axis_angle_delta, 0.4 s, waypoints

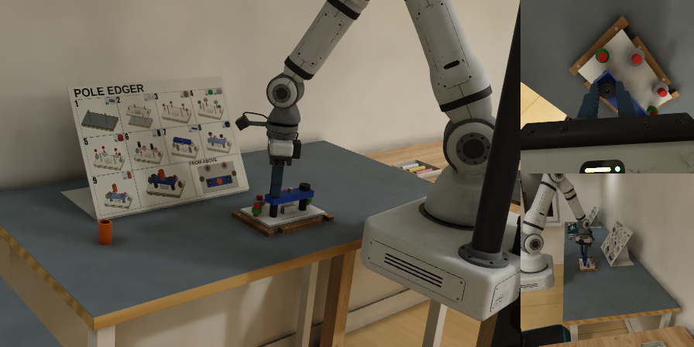R 402 198 87, 0 0 -100, 74 -68 0, 23. Base. Camera -563 1262 614, 65 -68 -33, -70 -71 8

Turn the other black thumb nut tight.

position: 0.0 0.0 0.0; gripper: 3.8
base: 0.0 0.0 0.0
